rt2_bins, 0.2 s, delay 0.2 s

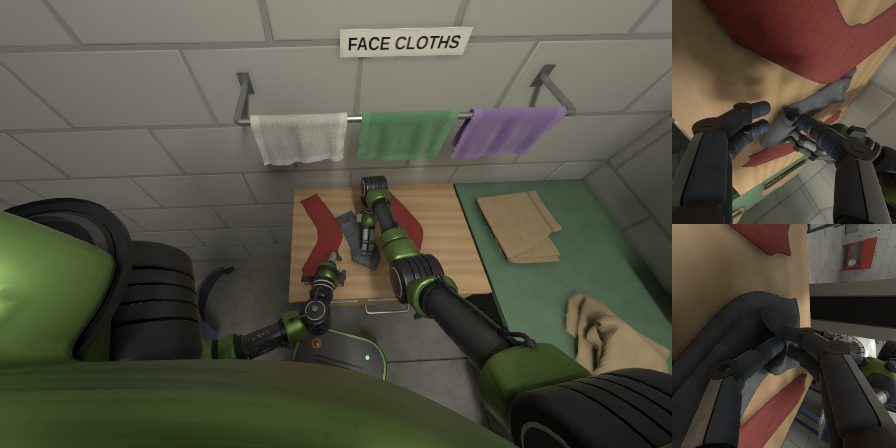R 463 -7 837, -82 -13 -56, -55 -9 83, 0, tips 0 -9 144, 12 6 147, -12 7 148. L 373 73 864, 61 -16 -78, 78 28 56, 29, tips 0 23 145, 12 -23 146, -12 -23 146. Base. Head 14 60. Camera 97 17 1637, 48 12 -87, 24 -97 0

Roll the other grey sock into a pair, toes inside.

0 128 128 128 128 128 128 255 128 128 128 128 128 128 128 128 128 131 115 123 141 120 117 191 128 128 128 128 128 128 128 128 128 128 128 128 128 128
